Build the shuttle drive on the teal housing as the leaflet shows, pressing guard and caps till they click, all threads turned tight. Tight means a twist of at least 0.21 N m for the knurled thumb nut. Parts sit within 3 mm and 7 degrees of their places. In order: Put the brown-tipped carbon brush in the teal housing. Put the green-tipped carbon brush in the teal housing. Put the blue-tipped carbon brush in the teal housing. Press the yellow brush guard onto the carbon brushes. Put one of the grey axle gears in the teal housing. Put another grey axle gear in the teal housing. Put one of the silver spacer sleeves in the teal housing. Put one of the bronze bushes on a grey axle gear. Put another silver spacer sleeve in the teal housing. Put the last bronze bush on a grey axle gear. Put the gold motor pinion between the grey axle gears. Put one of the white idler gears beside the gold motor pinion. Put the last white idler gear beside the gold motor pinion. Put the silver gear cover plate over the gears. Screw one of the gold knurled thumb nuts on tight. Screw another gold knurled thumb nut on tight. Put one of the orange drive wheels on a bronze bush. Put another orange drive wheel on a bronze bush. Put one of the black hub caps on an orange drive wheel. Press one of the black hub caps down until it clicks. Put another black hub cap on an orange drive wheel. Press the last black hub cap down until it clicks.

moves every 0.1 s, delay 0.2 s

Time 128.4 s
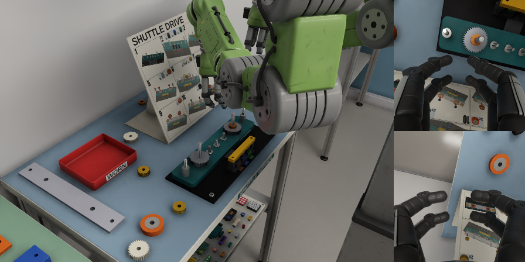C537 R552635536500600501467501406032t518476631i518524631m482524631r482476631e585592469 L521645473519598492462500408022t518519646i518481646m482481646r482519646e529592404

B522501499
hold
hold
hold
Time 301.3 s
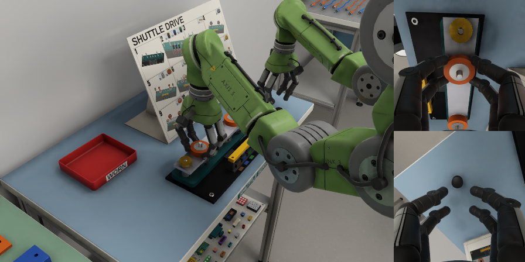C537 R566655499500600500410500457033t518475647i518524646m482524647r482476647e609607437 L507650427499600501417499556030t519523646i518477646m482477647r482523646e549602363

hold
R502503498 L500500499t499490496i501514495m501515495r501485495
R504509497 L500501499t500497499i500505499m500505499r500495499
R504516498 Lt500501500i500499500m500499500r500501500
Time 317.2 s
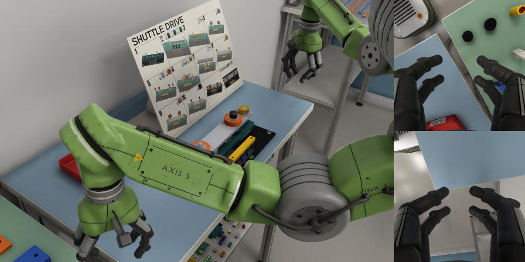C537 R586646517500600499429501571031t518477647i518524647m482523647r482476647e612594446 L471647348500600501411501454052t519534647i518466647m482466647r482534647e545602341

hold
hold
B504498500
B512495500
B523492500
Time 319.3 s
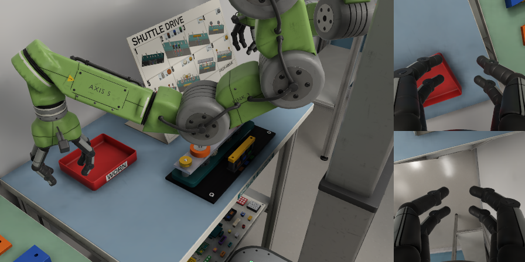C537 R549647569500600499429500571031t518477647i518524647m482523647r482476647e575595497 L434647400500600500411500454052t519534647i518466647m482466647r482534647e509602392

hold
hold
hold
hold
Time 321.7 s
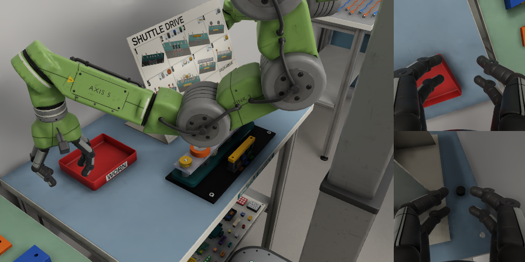C537 R498655554441553440429501570031t518477647i518524647m482524647r482476647e562588527 L434647399500600501411501454052t519534647i518466647m482466647r482534647e509602392

hold
hold
R495499495
R489500490500501500500
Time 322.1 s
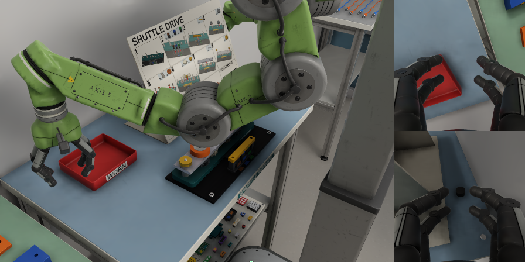C537 R498656554440552440429500571031t518477647i518524647m482524647r482476647e562590527 L434647399500600501411501454052t519534647i518466647m482466647r482534647e509602392

R483500483
R480502479500502500500
R481505480
R486508484
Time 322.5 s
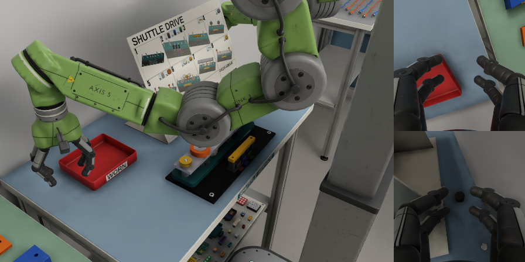C537 R494656551439552440430500571031t518477647i518524647m482524647r482476647e561591524 L434647399500600500411501454052t519534647i518466647m482466647r482534647e509602392

R492508492
R498507497t500503500i500497500m500497500r500503500
R501504499t500505500i500495500m500495500r500505500
R501502499t500505500m500495500
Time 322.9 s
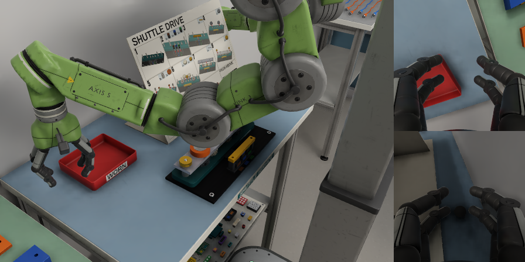C537 R488659544439552441431501572031t518477647i518524647m482524647r482477647e559593519 L434647399500600501411501454052t519534647i518466647m482466647r482534647e509602392

R501501499t500505500i500495500m500495500r500505500
Rt500505500i500495500m500495500r500505500e503514494
R501500499t500505500i500495500m500495500r500505500
R501501499t500505500i500495500m500500499r500500499
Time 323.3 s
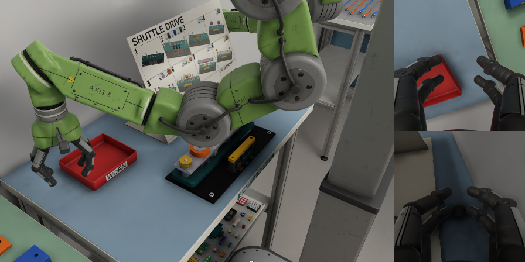C537 R488660544438552441431500572020t518483647i518519647m482519647r482481647e559594520 L434647399500600501411501454052t519534647i518466647m482466647r482534647e509602392

Rt500505500i500495500m500500499r500500499e502510495
Rt500505500i500495500e502510495
Rt500505500i500495500
Rt500505500i500495500
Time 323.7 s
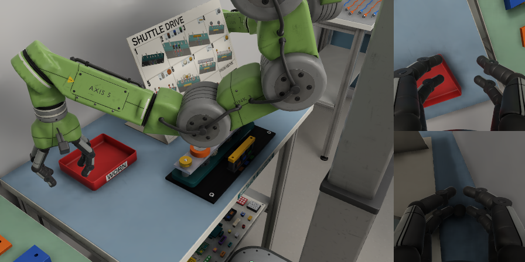C537 R488661544438552441431500572008t518489647i518513647m482518647r482482646e559596519 L434647399500600501411501454052t519534647i518466647m482466647r482534647e509602392

Ri500495500r500500501
Rt500501499i500498499m500498499r500502499
Rt500504498i500493497m500492498r500507498
R500497499t500503498i500496497m500495498r500505498
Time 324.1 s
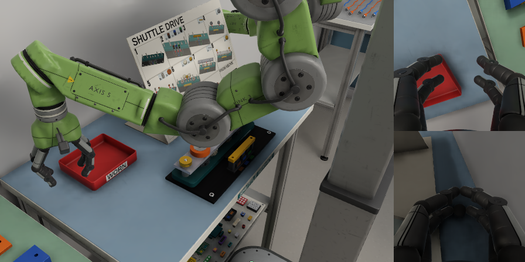C537 R488661544438552441431500572000t518494647i518508647m482518647r482482647e560597519 L434647399500600501411501454052t519534647i518466647m482466647r482534647e509602392

R501495499i500496498
R501492500m500496499
R504488502501502500500
R514483510501507500500
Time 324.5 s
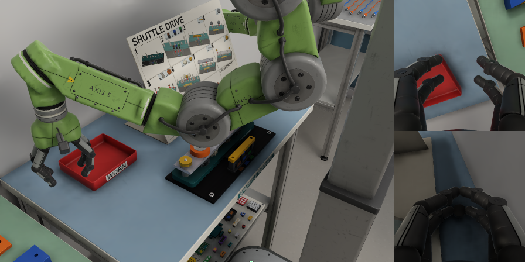C537 R488660544438552441431500572000t518495646i518507646m482517646r482483646e560597518 L434647399500600501411501454052t519534647i518466647m482466647r482534647e509602392

R526481519500512500500
R538482530499517501500
R545485536499521501500
R546490537500521500500
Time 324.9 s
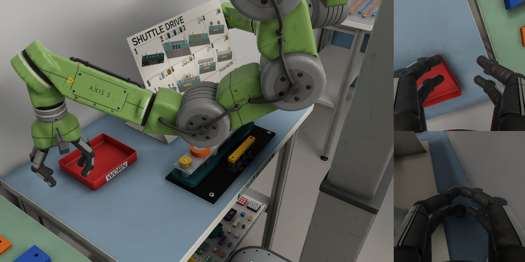C537 R493654549433553447438500578000t518495646i518507646m482517646r482483646e565597515 L434647399500600501411501454052t519534647i518466647m482466647r482534647e509602392

R542494534500520500500
R534499529500517500500
R527504522500513500500
R517506514500508500500
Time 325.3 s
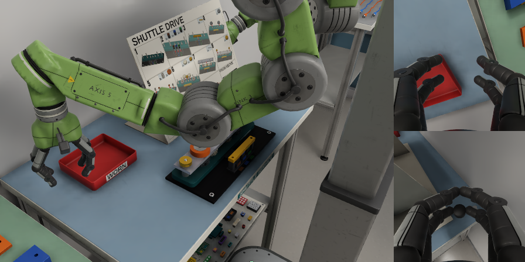C537 R510650565421552468463500593000t518495646i518507646m482517646r482483646e576598511 L435647399500600501411501454052t519534647i518466647m482466647r482534647e509602392

R509507506500504500500t500502499
R503505501
hold
hold
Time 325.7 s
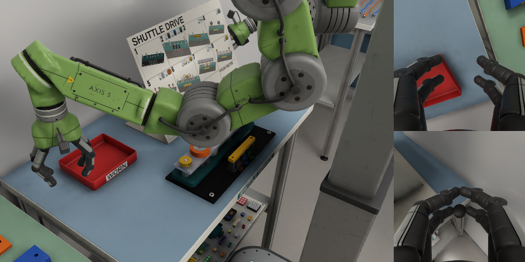C537 R518652572417552479475501597000t518495646i518507646m482517646r482483646e579600511 L434647399500600501411501454052t519534647i518466647m482466647r482534647e509602392

hold
B497500500
B486500500
Ri500497499 B471500500
B457500500
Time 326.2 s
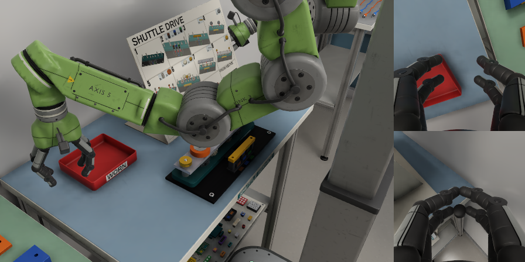C537 R518653572417552479476500597000t518494646i518507646m482517646r482483646e579600511 L434647399500600501411501454052t519534647i518466647m482466647r482534647e509602392

B447499500
B439499500
B435499500
B438500500
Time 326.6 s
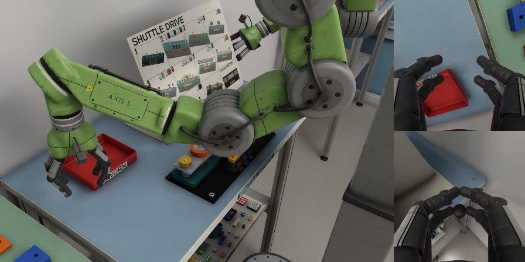C537 R530653563417552479476500597000t518494646i518508646m482517646r482483646e592600502 L447647391501600500411501454052t519534647i518466647m482466647r482534647e523602383

B445500500
Ri500496498 B456500500
B469499500
R497502502 B484499500
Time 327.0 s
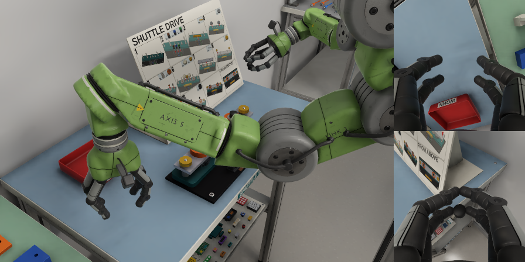C537 R553652549417552479476500597000t518494646i518508646m482517646r482483646e613600489 L469646376500600501411500454052t519534647i518466647m482466647r482534647e543602369

hold
hold
hold
hold
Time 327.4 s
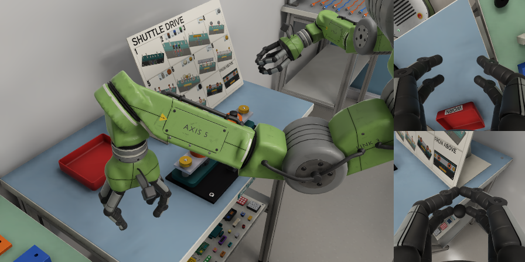C537 R560652544417552479476500597000t518494646i518507646m482517646r482483646e620600484 L476646372500600501411500454052t519534647i518466647m482466647r482534647e550602365

Re500504497
hold
hold
Ri500497499
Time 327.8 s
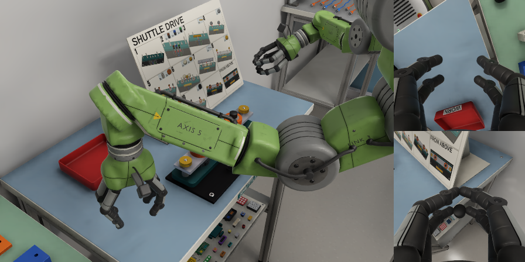C537 R558653545417552479476500597000t518494646i518507646m482517646r482483646e620600484 L475647373500600500411501454052t519534647i518466647m482466647r482534647e550602365

hold
hold
hold
hold
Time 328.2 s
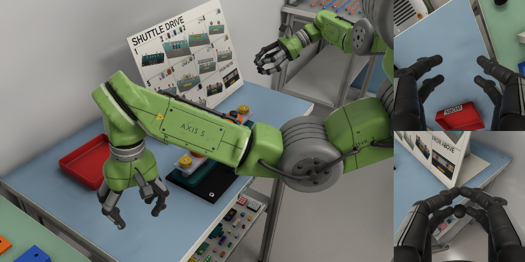C537 R559653545417552479476500597000t518494646i518507646m482517646r482483646e620600484 L475647372500600501411501454052t519534647i518466647m482466647r482534647e550602365

R499494494500498500500
R495490487500496500500
R487488473500491500500
R479489460501486500500
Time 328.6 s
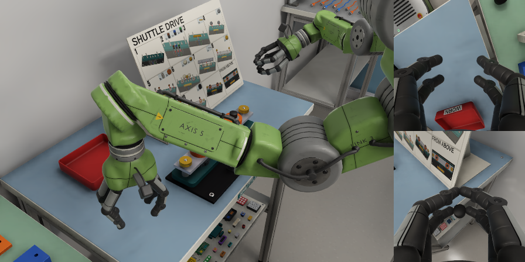C537 R558652544417552478475500597000t518494646i518508646m482517646r482483646e620600484 L475647372500600501411501454052t519534647i518466647m482466647r482534647e550602365

R472490449501482499500i500496499
R470491443501479498500
R470491439502477496500i500496498
R470490439503475495500
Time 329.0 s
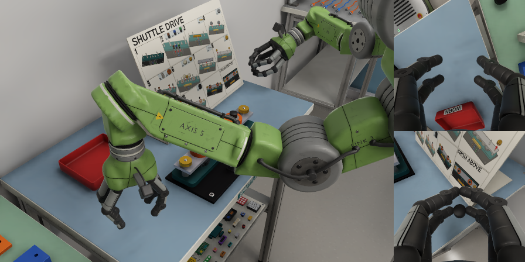C537 R551648530423553466459500591000t518494646i518508646m482517646r482483646e617600478 L475647372500600500411501454052t519534647i518466647m482466647r482534647e550602365

R471489439505473493500
R471488439507472493500
R471487439507473494500
R471486439505476496500i500497499
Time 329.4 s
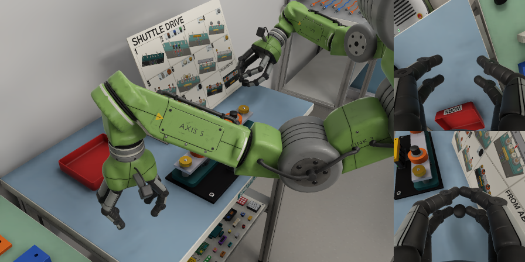C537 R540644504442561446431500573000t518494646i518507646m482517646r482483646e612597471 L475647372500600501411501454052t519534647i518466647m482466647r482534647e550602365

R470486439501481499500
R470487440497487502500
R471489440493496504500
R473491440491503505500
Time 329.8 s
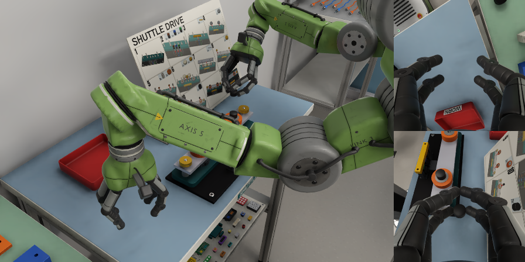C537 R528639479466569436412500547000t518494646i518507646m482517646r482483646e605594465 L475647372500600501411501454052t519534647i518466647m482466647r482534647e550602365

R475493438491510505500i500496499
R477494437493514504500
R479496439494516504500i500496498
R481498445495516504500i500496498
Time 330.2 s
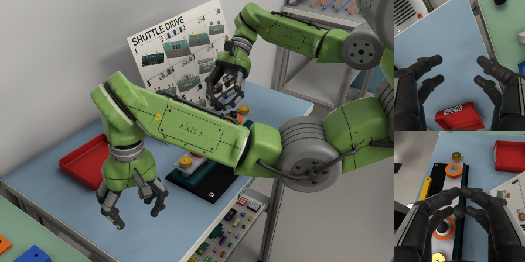C537 R517636455462560430412500548000t518494646i518508646m482517646r482483646e606596457 L475647372500600501411501454052t519534647i518466647m482466647r482534647e550602365

R485501455496514504500
R489504466497511503500
R494508480498507502500
R498509491i500497499
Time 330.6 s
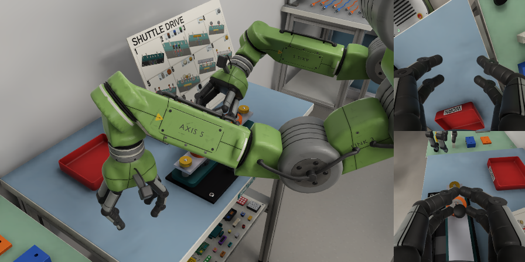C537 R509635432446554436424500565000t518494646i518507646m482517646r482483646e616600448 L475647372500600501411501454052t519534647i518466647m482466647r482534647e550602365

R500506498499502501500
hold
hold
hold
